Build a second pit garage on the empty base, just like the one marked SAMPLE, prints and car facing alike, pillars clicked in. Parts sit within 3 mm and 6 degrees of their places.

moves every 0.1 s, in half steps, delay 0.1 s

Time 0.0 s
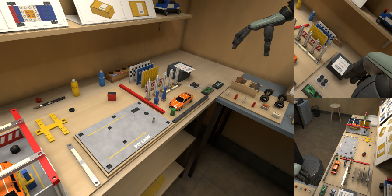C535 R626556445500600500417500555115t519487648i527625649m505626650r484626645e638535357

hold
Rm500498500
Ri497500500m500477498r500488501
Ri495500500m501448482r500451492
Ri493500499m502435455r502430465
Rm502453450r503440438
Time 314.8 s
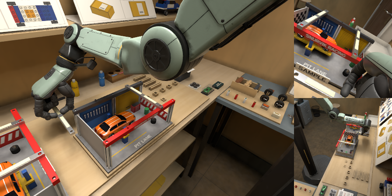C535 R435597352508599491425500433001t523540629i525568631m508554576r486551567e516526329

R500466500e499458503
R500478500e497462504
hold
hold
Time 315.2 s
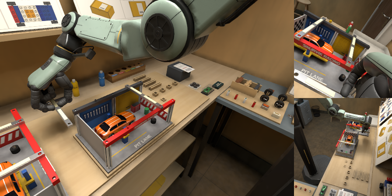C535 R435590352508599491425500433001t523540629i525568631m508554576r486551567e516517329

hold
hold
hold
R513486500500498500500
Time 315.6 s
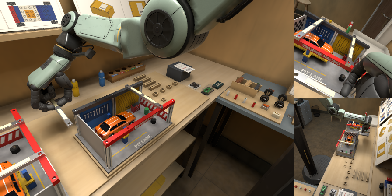C535 R435590352508599491425500433001t523540629i525568631m508554576r486551567e516517329

R531474500
R555476500500496500500
R577482498499494498500
R590486499498494496500
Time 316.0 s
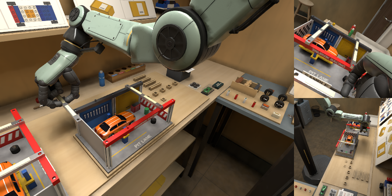C535 R444586352508599492427500432001t523540629i525568631m508554576r486551567e522521326

R595490499498494496500
R597492498498492496500
R595492499498492496500
R584496499498494496500
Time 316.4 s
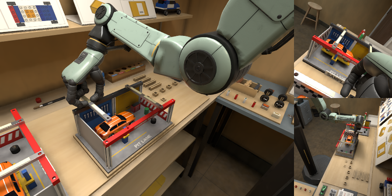C535 R465583352509599492430501428001t523540629i525568631m508554576r486551567e534528321

R566502499498496496500
R539514499
R515520499501498497500
R503516501
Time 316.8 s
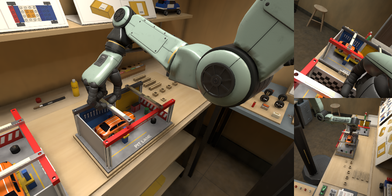C535 R477585352510599491432501427001t523540629i525568631m508554576r486551567e542531317

hold
hold
hold
R500500500498502501500
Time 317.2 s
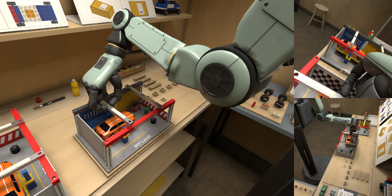C535 R477586352511599492432502426001t523540629i525568631m508554576r486551567e542531316

R500500500496504502500
R500502500498504501500
R500502500499504503500
R500500500499504503500
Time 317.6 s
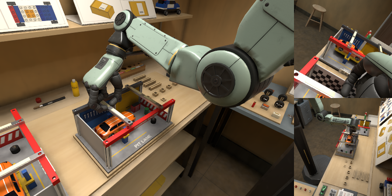C535 R477586352510599490431500428001t523540629i525568631m508554576r486551567e543531317

R500500500499504503500
hold
R499500498498502501500t502507497
hold
